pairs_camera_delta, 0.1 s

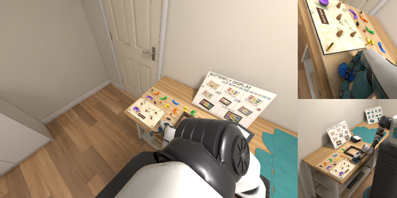R 101 233 759, 1 65 76, -6 -75 65, 18, tips 17 24 106, 17 70 107, 6 44 74, -10 40 66, -22 39 59. Base. Head -46 49. Camera 739, 0 -66 -75

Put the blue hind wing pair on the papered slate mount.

position x=+0 y=+0 z=+0 grip=-7 thumb thumb_x=+1 thumb_y=+5 thumb_z=+0 index index_x=+1 index_y=-5 index_z=+0 middle middle_x=+0 middle_y=+0 middle_z=+0 ring ring_x=+0 ring_y=+1 ring_z=+0 little little_x=+1 little_y=+0 little_z=-1 | base forward=+0 left=+0 turn_left=+0.0
